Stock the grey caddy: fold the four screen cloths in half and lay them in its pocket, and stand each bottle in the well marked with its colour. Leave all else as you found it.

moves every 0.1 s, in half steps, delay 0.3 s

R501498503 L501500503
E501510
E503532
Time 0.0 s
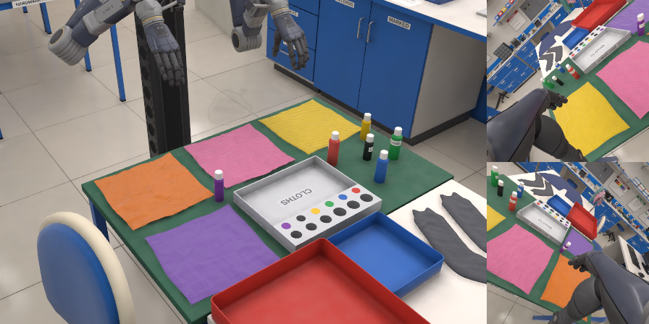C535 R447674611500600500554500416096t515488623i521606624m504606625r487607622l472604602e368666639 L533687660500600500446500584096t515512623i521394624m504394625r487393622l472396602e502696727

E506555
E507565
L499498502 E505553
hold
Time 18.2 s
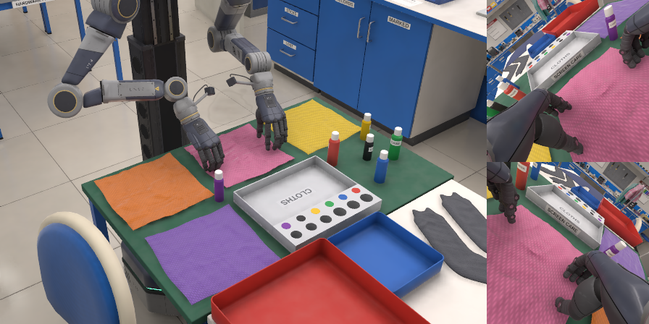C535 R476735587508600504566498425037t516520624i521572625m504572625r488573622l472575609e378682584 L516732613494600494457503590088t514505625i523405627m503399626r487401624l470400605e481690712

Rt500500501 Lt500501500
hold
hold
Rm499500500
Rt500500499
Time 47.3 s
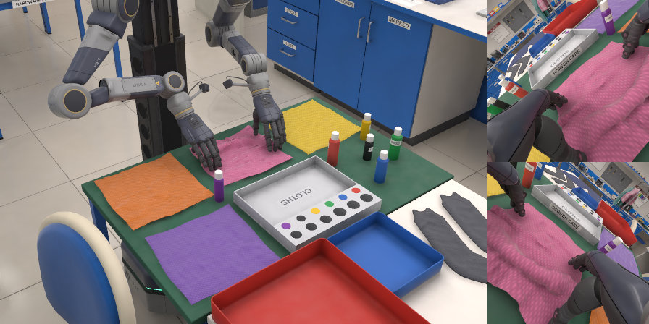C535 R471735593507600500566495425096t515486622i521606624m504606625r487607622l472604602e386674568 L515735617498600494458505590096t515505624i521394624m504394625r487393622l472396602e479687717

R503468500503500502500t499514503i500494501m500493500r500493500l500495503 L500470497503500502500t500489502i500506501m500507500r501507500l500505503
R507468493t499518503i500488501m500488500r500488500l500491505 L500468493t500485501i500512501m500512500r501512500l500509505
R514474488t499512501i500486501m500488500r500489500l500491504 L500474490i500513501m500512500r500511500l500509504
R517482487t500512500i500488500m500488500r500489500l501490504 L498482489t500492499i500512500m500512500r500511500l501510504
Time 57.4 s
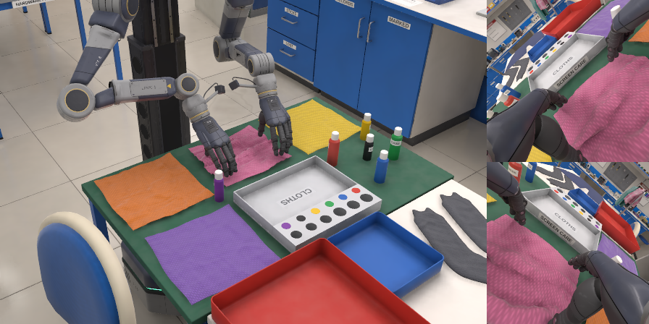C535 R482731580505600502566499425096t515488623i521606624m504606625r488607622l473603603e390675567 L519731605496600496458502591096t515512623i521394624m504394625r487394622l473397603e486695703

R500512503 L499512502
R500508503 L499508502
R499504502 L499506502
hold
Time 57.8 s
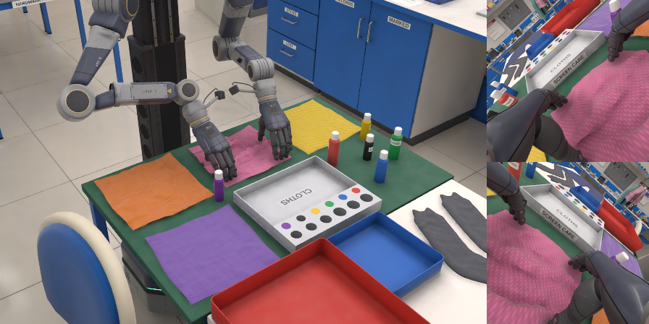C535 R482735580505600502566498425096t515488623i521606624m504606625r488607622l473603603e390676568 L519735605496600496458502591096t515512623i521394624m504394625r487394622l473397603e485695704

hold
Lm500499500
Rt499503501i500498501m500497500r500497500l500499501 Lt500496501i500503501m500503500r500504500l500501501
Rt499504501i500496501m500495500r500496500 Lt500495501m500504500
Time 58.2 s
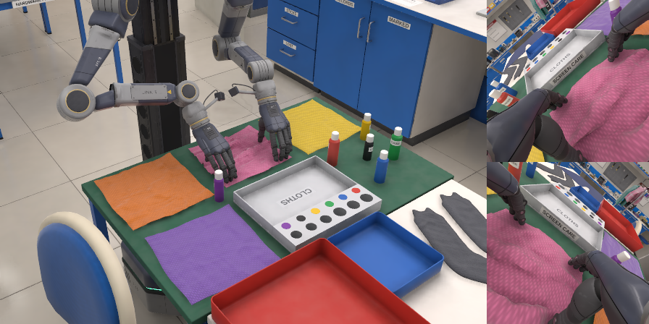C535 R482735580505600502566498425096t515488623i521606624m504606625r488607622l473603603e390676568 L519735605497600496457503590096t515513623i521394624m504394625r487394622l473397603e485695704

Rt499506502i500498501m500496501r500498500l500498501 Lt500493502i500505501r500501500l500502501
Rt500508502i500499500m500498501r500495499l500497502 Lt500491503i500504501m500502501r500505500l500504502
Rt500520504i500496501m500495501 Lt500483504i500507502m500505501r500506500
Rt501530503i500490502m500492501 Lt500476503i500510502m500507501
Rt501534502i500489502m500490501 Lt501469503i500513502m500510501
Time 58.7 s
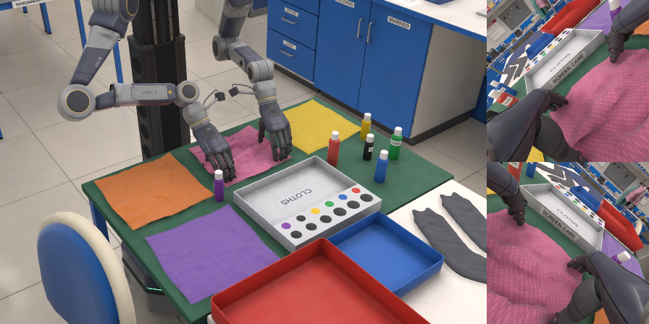C535 R482735580505600502566498425096t515490624i521600626m504606625r488603622l472601604e390676568 L519735605497600496458502591096t515511623i521400626m504394625r487397622l473400604e485695704

Rt501532500i500491501m500492501 Lt501469501i499512501m500509501
Rt502530498i500493500m500494500r500498500l499500500 Lt502467499i499511501m500508501
Rt502526497i500495500m500495500 Lt502469498i500508500m500506500r500502500l500502501
Rt502522496i500497499m500496500r500497500l500499501 Lt502472497i500506499m500506500
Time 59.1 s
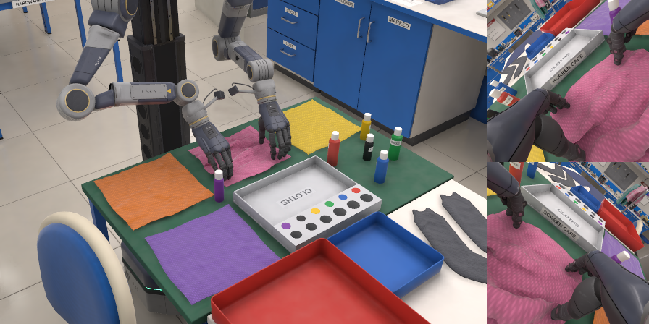C535 R482735581505600503566499425067t515509627i521586629m504597626r488599621l473598606e390676568 L518735606496600497458501591075t514497626i521412628m504402626r487403622l472402606e485695704

Rt501514496i500502498m500497499r500496500l500498501 Lt502474496i500505499m500505500r500503500l500503501
Rt500500499i500505499 Lt502477496i500503499m500504500r500504500l500503501
Rt499481502i500512498m500501500r500499501l500499500 Lt502479494i500507497m500511498r500510500l500509503
Rt499469502i500514497m500504500l500501500 Lt502484495i500512497m500518498r500517500l500516502
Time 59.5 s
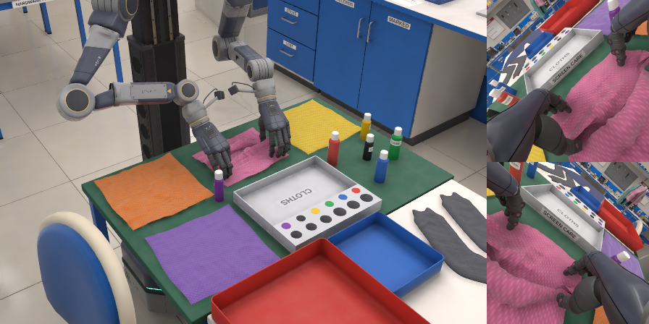C535 R482735580505600502566498425036t516533623i521578629m504591626r488596621l472596607e390676568 L518735606496600497458501591054t514484626i520421627m504408626r487405622l473404607e485695703

Rt499471500i500515497 Lt500498499i500508498m500515499r500520500l500519501
Rt498470499 Lt499507502i500501500m500511500l500513500
Rt498471497 Lt499508502i501498500m500508500r500509500l500507500
Rt498473496 Lt499507501l500504500
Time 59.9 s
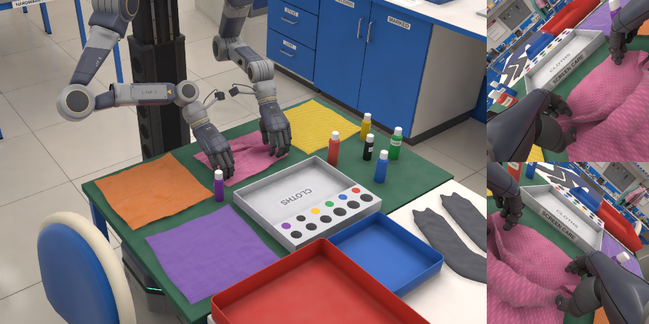C535 R483735579506600502566498425059t517518625i521592626m504593625r488595622l472595607e390676568 L519735604497600495458503591024t517464621i520432624m504418625r487422622l473421609e485695704

Rt498478495 Lt499505501i500499500m500506500
Ri500499500 Lt500505501i500498501m500504500
R499504504t500507502i500498500r499495500l500497501 Lt500504501
Rt501521505i500495501m500496501l500495502 Lt500504501
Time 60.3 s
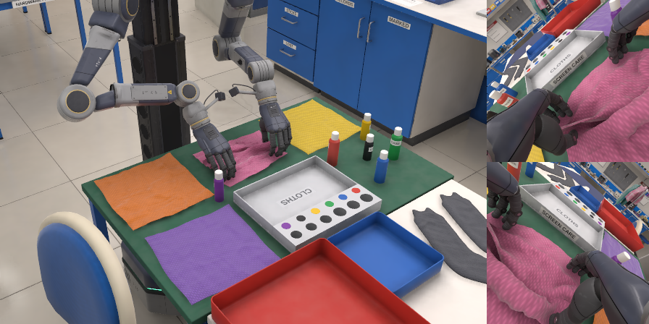C535 R482735579505600502566498425092t515488622i521595625m504596625r488595622l472596607e390676568 L519735604497600495458503591031t515472623i521430624m504422625r487431622l472429609e485695704

Rt501528504i500491501m500494500 L498506506
Rt501525502i500491501m500493500 Lr500501500
Rt501521501i500495500 Lt500504501
Rt501515500r500497500l500498501
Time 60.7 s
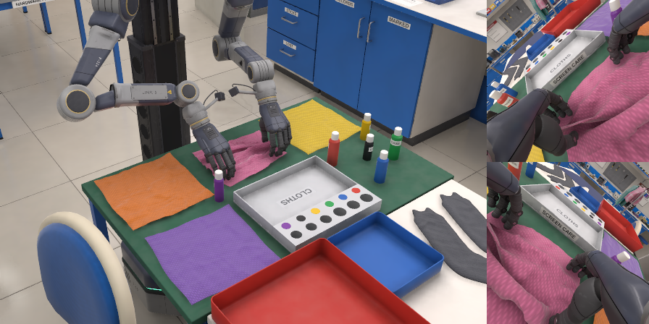C535 R482735580505600502566498425081t514496624i521590626m504596625r487590622l472592608e390676568 L519735604497600495458503591032t515473623i521428625m504422625r487431622l472429609e485695704

Rt501510500m500497500r500496500l500497501
R502502497t501508500i500501499l500498500
R501494498t501503501i500504500m500500501r500502500l500502499 L499506502t500506501i500499500r500497500l500498500
R500486500t501495500i500509500m500504501r500507500l500507498 L500506500t500510501i500495500m500499500r500491500l500492500
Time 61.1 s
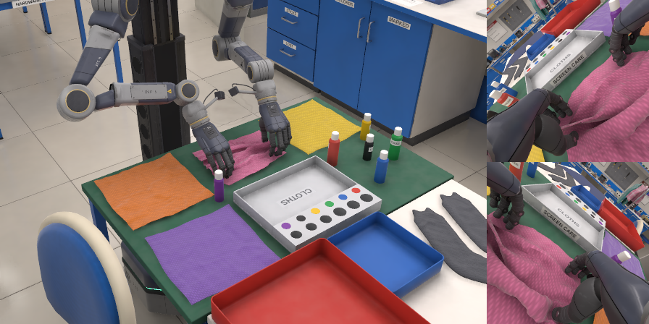C535 R482735580504600503566499425068t514505625i521584626m504591625r487588622l472589609e390676568 L519735605497600495458503591032t515473623i521428625m504423625r488432622l472429609e485695704

R500480500t500490499i500509499m500506500r500509500l501505498 L501506498t500511501i500494500r500490500l500491500
R499478502i500506499l501504499 L501506498t500512501i500494500m500497501r500492500l500492500
R499478502l500503499 L500506500t500515501i500495500m500495501r500494500l500495500
R499478502t500498500 L500506500t500515500m500494500l500496500
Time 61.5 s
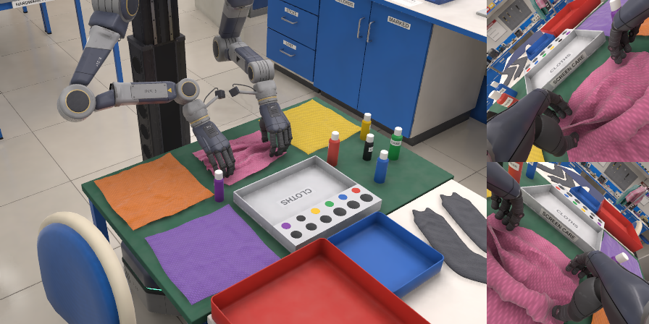C535 R482733580505600502566499425075t515503625i521592626m504593626r487593622l472594607e390675567 L520735604497600496458502591038t515476624i521424625m504423625r487424622l472422609e486695703

R500480503 L500508500t500518500i500496500m500492500r500495500l500495500
R500484503 L500508500t500516500m499493500r500497500
L502506501t500519499i500495500m499492500r500495500l501498500
L500508503t500519499i500495500m500493500r500496500l501496500
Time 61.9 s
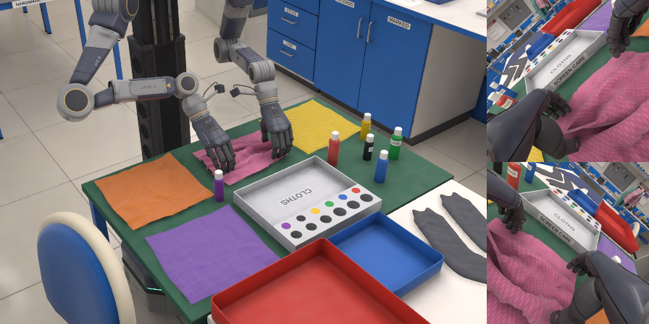C535 R482728580505600502566498425082t515498624i521595625m504595625r487596622l472597606e390675567 L520735602497600496458503590051t515484624i521419625m504418625r487418622l472416609e486696702

L499508502t500518498i500495500m500493500r500495500l501498500
L500506500t500517498i500494500m500493500r500495500l500497500
L500506500t500514498i500496500m500494500l500497499
L501506498t500503500i500495500m500491500r500495500l499493497
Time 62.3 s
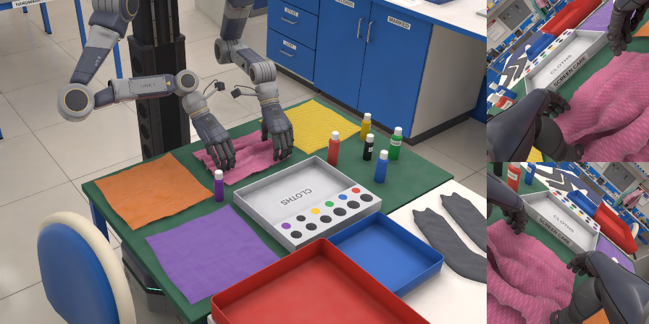C535 R482727580505600502566498425082t515498624i521595625m504595625r487596622l472597606e390675567 L521735601496600496457502590071t515498624i521413626m504410625r487413622l473410609e487696700

L502504497t500493502m500491500
L504504495t500493502i500495500m500487500r500495499l500495498
L504504495t500494502m500489500
L504504495t500497502i500496500m500488500r500495500l499493497
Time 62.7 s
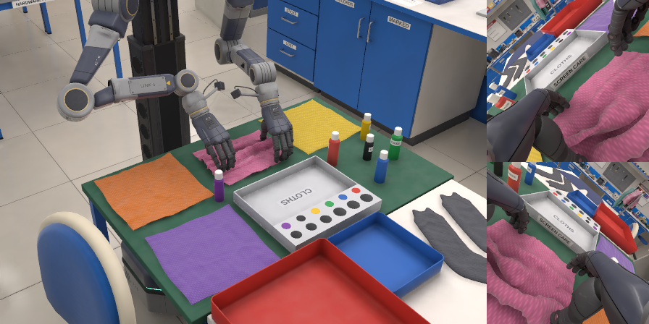C535 R482727580505600502566498425082t515498624i521595625m504595625r487596622l472597606e390675567 L521735601497600496458503590087t515508623i521407626m504406625r487407622l473408608e487697700

L504504495i500497500
L504504495t500498501i500496500m500491499r500495500l500496498
R500498500 L504504495
L504504495t499499500i500496499m500495499r500496500l500497498
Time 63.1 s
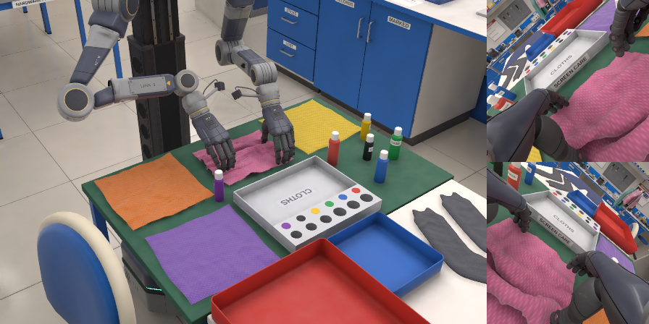C535 R482727580505600502566498425082t515498624i521595625m504595625r487596622l472597606e390675567 L521735600496600496457502590095t515508624i521402626m504395625r487401622l472401605e488697698

L504504495i500496499m500497500
L504504495t499500500i500494498m500495500r500496500l500497498
L504502495m500496500r500497500
L502502497i500499499m500497500
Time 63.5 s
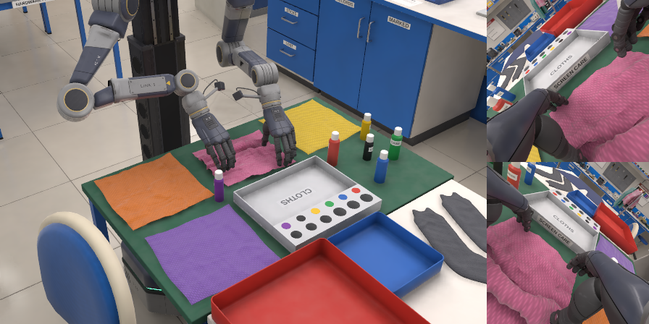C535 R482727580505600502566498425082t515498624i521595625m504595625r487596622l472597606e390675567 L522735599496600496458502591096t515512623i521397625m504391624r487396622l472400604e489697697

L501502498l499496498
L500498500t500496501i500501500m500501500
L500484500
L500468500m500502501
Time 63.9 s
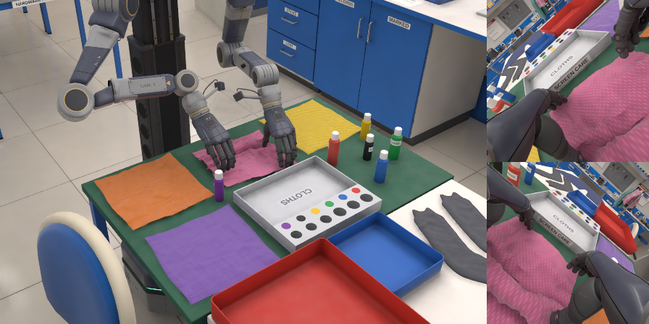C535 R482727580505600502566498425082t515498624i521595625m504595625r487596622l472597606e390675567 L522735598496600496457502590096t515514622i521394624m504389625r487393622l473399604e489698696

L499458502t500501500m500503501
L499462502m500503501
L499478502t500502500
hold
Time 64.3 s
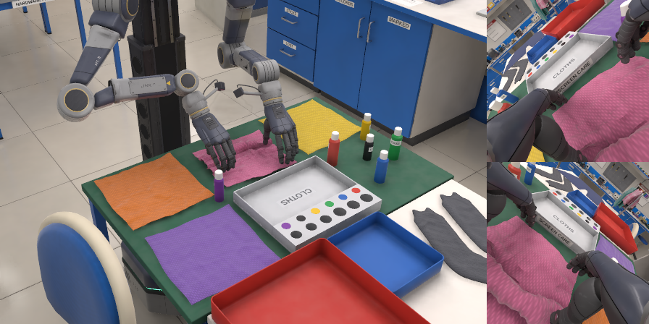C535 R482727580505600502566498425082t515498624i521595625m504595625r487596622l472597606e390675567 L523730597496600496457502590096t515510623i521395624m504391625r487393622l472396602e490698695

hold
hold
R495498511t500507500i500492500m500493500r500495500l500494502 L492498519t500492502i500512502m500507500r500507500l500505503
R488496521t500512500i500487500m500488500r500489500l500489503 L480498538t500486502i500518502m500513500r500512500l500509505
R481498530t500512500i500487500m500488500r500489500l500491502 L473498552t500486501i500516501r500512500l501509504
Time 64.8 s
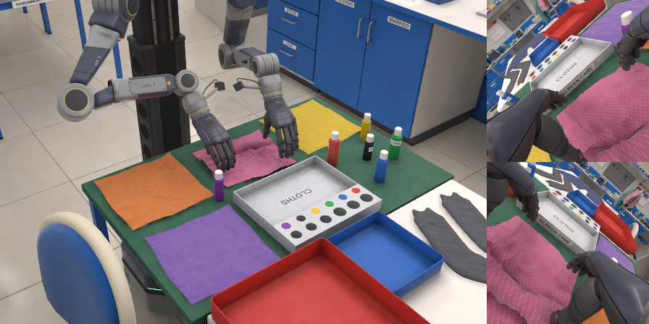C535 R482727580505600502566498425082t515498624i521595625m504595625r487596622l472597606e390675567 L522727597496600496458502591096t515512623i521395624m504393626r487393622l472396602e491698694

R476500537t500511500i500494500m500490500r500489500l500493501e494498501 L469498557i500512500m500511500r500512500l501510504
R478500534t500503500i500496500m500495500r500495500l500495500 L472502549i500510500m500511500r500512500l500508503
R484502526t500503500m500497500r500496500l500496500 L479504536i500505500m500511499r500512500l500510502
R491508516t500502500 L488506523t500498498i500504500m500511500r500505500
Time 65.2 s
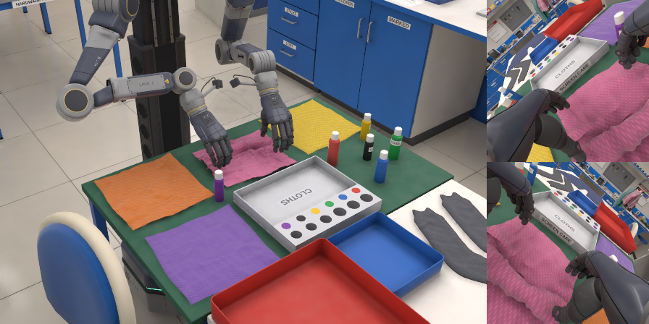C535 R479727585505600502566498425058t515510624i521582625m504583625r487585622l472586609e389675568 L518727606496600496457502590076t515500625i521412625m504405626r487406622l472405607e485694705

R496510509t501512499i500493500m500497500 L495508511t500492499m500505500r500505500
R498510506t500503500i500498500m500499500 L498512503t500493500i500501500m499500500l500503500
R498512503t500499500i500501500 L498514503t500492500i500505499m500503499
R499514502m500501500 L499514502t500497500i500501500m500502500
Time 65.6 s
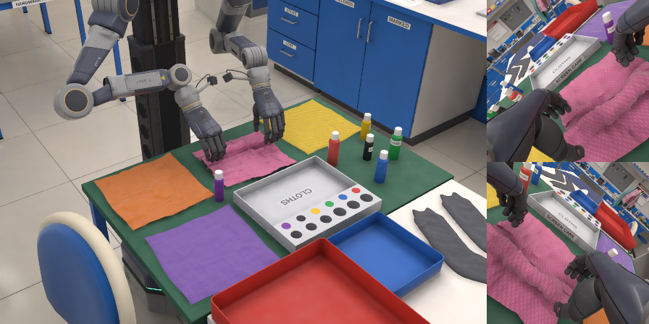C535 R476728589505600502566498425047t515516624i521578625m504579625r487580622l472581609e388675568 L514728613496600496458502591058t515493624i521420625m504420626r487418622l473417609e482691712

R499514502t500497500 L500514503t500493500i500503500
R499514502 L500514503t501481497i499508499m500505499
R499516502 L499514502t500499500i500498500m499500500
R500514503 L499514502m500499500
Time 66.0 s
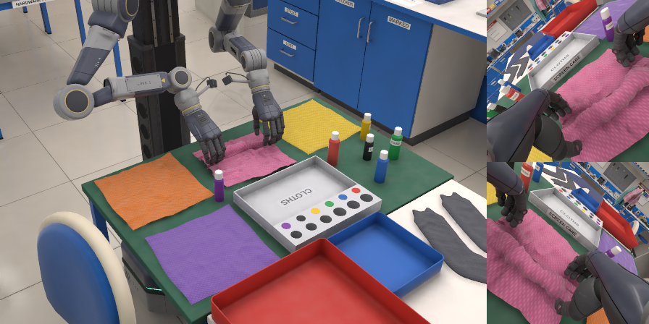C535 R476731590505600502566498425047t515516624i521578625m504578625r487580622l472581609e388675568 L514731613496600496458502591050t515487624i521423625m504421625r487421622l473419610e481691712

R500512503 L499514502
R500510500 L499512502
R500508500 L500508503
Lt500501500
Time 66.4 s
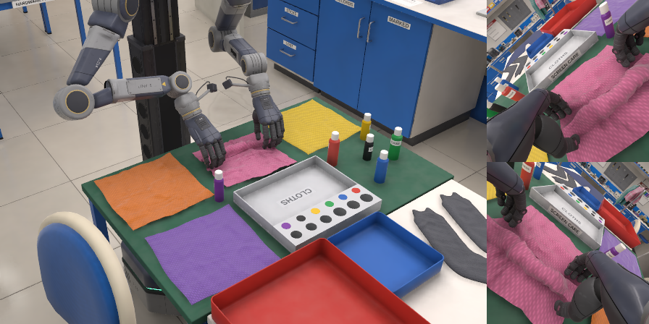C535 R476734590505600502566498425049t515515624i521579625m504579625r487580622l472581609e388676569 L514734613496600496458502591046t515483624i521422625m504422625r487421622l473419610e481690712

hold
L499506502
Lt499502500
Lr501500500
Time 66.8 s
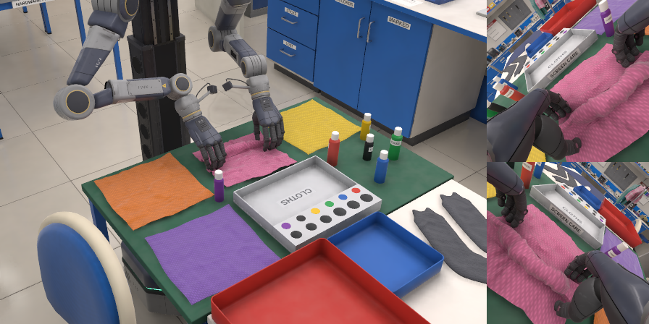C535 R476735590505600502566499425049t515515624i521579625m504579625r487580622l472581609e388676569 L514735613496600496458502591048t515484624i521421625m504421625r487420622l473419610e481690712

Rt500497500i500503500m500503500r500502499l500503500 Lt500505500i500498500m500497500r501498500l500497500
R499504502 Lr500497500
R498504503t500495500i500504500m501505500r500504500l500504500 L499506504t500508500i500496500m500496500r500495500l500496500
Rt500493500i500503500m501506500 L498504506t500509500m500496500r500495500
R498504503t500491500i500503500m501506500r500503500l500502500 L497504508t500510500i500497500m500496500r500497500l500498500
R496504505t500488500i500504500m500507500r500504500l500503500 Lt500513500i500496500m500494500r500497500l500497500
R495504506i500503500r500503500 L495506506i500497500r500499500
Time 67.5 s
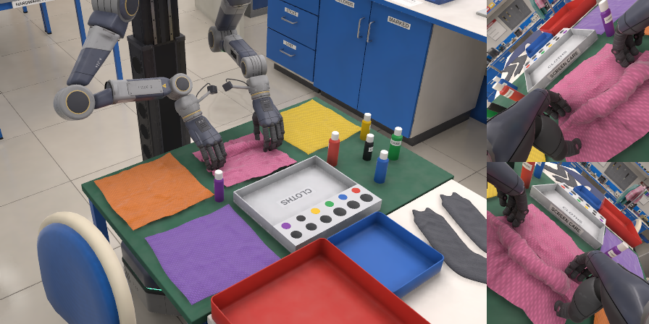C535 R476735590505600502566499425052t515515624i521582625m504582625r487583622l472585609e388676569 L514735613496600496458502590052t515485624i521418625m504419625r488417622l472415610e481690712

Rt500484500i500504500m499507500r500504500l501502500 Lt500514500i500496500m499492501r500496500l501498499
R495504506t500485500i500502500m499501501l501502500 L497506508t500514500i500497500l500498499
Rt500481499i500505500m500502500r500505500l500504499 L496506509t500516499i500495500m500492500r500495500l500495498
R495506506t500483498 Lt500515498i500496500m500492499r500496500
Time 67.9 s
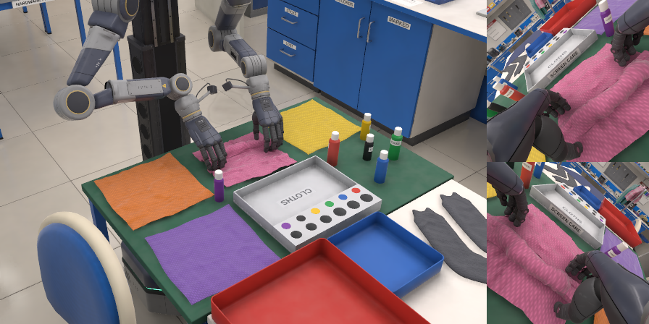C535 R476735590505600502566498425061t515512624i521586625m505589625r487587622l472589609e388676569 L514735613496600496458502590062t515491624i521414625m504413625r488413622l472411609e481690713

R495504506t500483497i500505500m500503500r501505500l500505498 Lt500514498i500495500m500491499r500496500l499493498
R495504506t500487497i500505500m500505500r501506500l500505498 L496504505t500512498i500494500m500490500r500495500l499493497
Rt500494499 L498504503t500506499m500491500r500495500
R498502503t500504502i500505500m500506501r500505500l500504498 L498504503t500504499i500495500m500489500r500493500l500495498
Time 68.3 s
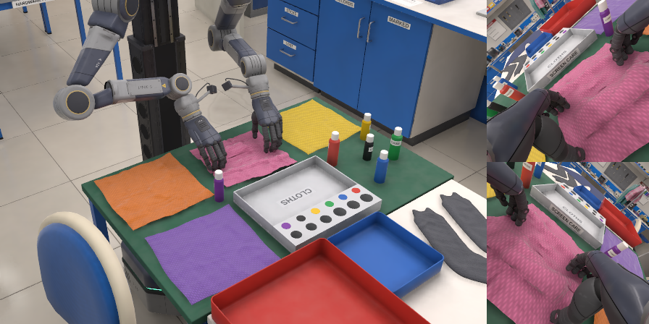C535 R476735590505600502566498425082t515495624i521591625m504593625r487592622l472593608e388676569 L513735614496600496458502591083t515506624i521409625m504407625r488408622l473409609e480690714

R499502504t500508503 Lt500501500l500498499
Rt500505502i500505500m500508501r500504500l500504498 L499504502i500496500m500488499r500495500l500496498
R499504502t500503501r500503500 L499504502r500498500
Rt500501501i500504500m501510500r500505500l499505497 L500504503i500496500m500489499r500497500l500496498
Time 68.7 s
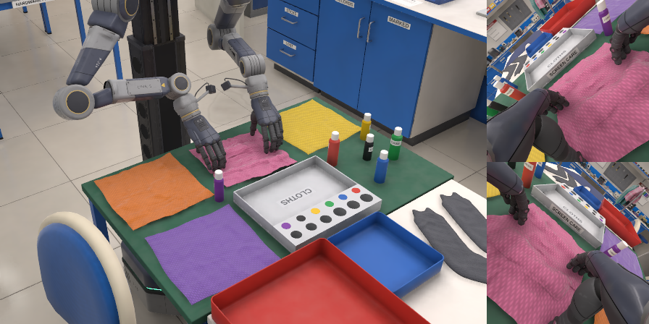C535 R475735591505600502566498425094t515488623i521598625m504597625r488598622l473597606e388676569 L513735614497600496457503590096t515514622i521402625m504401625r488400622l472402606e480689714

R500504500m501510499 L500504503
Rt501498500i500503500m501511499r500504500l500504498 Lt501503499i500497499m500490499r500497500l500497498
R499504502t501496499i500502500m501508499r500503500 L499504502t501503499r500497500
R498504503 Lr500498500
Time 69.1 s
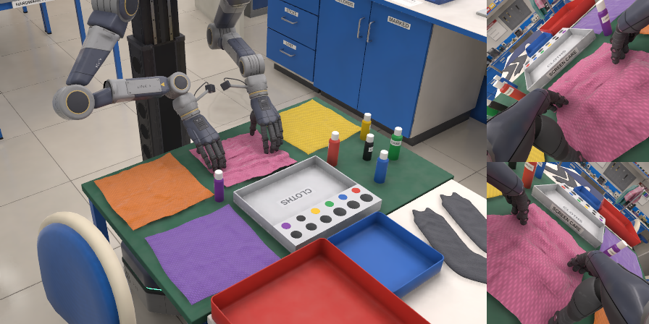C535 R475735592505600502566498425096t515491624i521603625m504606626r488604622l472600605e388676569 L513735615497600496458502591096t515513623i522397625m504394625r487396622l472398603e480689715

Rt501495499i500501500m500504499 L499504502
Rt501494498m500503499 Lt500499500
Rt501494498m500502499 Lm500496499
Rm500501499 Lt500499500
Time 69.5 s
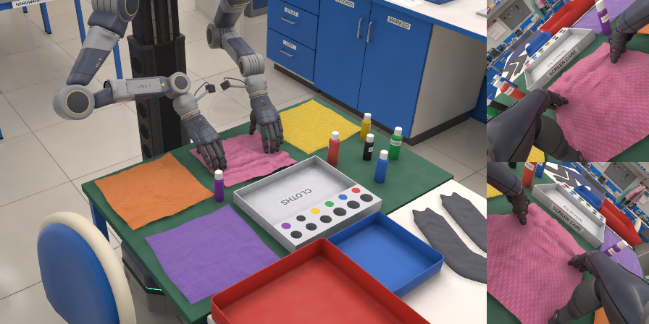C535 R475735592505600502566498425096t515492624i521605624m505610625r488607622l472604602e388676569 L512735615497600496458502590096t515515622i521397625m504390625r487393622l472396602e480688715

R502500501m500500499 L500500500t500499501m500497500
R502490501t500499500m500499500 L500490500t500498501m500498500
R500476500t499506502i500496501m500493501r500496500l500497502 L502478497t500491502i500503500m500505500r500505500l500503502
R505472489t499513502i500488500m499485501r500488500l500491505 L509474487t500486502i500511500m500517500r500512500l501508505
